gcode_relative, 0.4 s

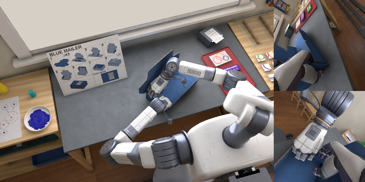R 478 103 86, 1 2 -100, -51 86 1, 35, tips 15 21 125, 21 71 125, 4 71 124, -12 74 122, -28 76 109. L 405 101 25, 14 23 -96, -41 90 16, 3, tips 17 -40 122, 22 -59 123, 4 -57 123, -12 -57 119, -27 -60 108. Base. Camera -97 369 1349, 44 -11 -89, -24 -97 0

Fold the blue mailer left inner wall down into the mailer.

T1 G91 G1 X0.0 Y0.0 Z0.0 A0.0 B0.0 C0.0 S39.1
T1 M100 (index) -0.6 1.0 1.1
T1 M100 (middle) -0.6 2.8 1.2
T2 G91 G1 X0.4 Y0.7 Z-2.9 A0.0 B0.0 C0.0 S0.0
